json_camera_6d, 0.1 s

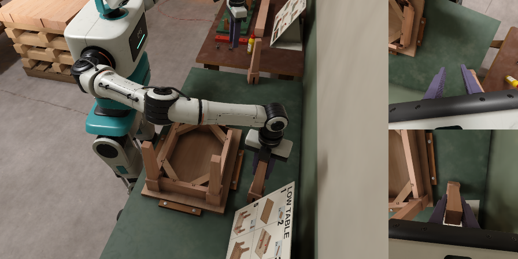R 223 142 964, 3 68 73, 90 30 -31, 32. L 172 -382 1267, 3 68 73, -19 -71 67, 41. Base. Camera 1765, -3 -68 -73
{"right": {"position": [0.223, 0.142, 0.964], "rotation": [0.430, -0.672, 0.603, 0.902, 0.297, -0.313], "gripper": 0.032}, "left": {"position": [0.172, -0.382, 1.267], "rotation": [-0.981, 0.159, -0.113, -0.193, -0.714, 0.673], "gripper": 0.041}, "base": [0.000, 0.000, 0.000]}

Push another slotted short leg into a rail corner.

{"right": {"position": [0.224, 0.113, 0.962], "rotation": [0.501, -0.646, 0.576, 0.865, 0.349, -0.361], "gripper": 0.001}, "left": {"position": [0.172, -0.383, 1.268], "rotation": [-0.981, 0.159, -0.113, -0.193, -0.713, 0.673], "gripper": 0.041}, "base": [0.000, 0.000, 0.000]}
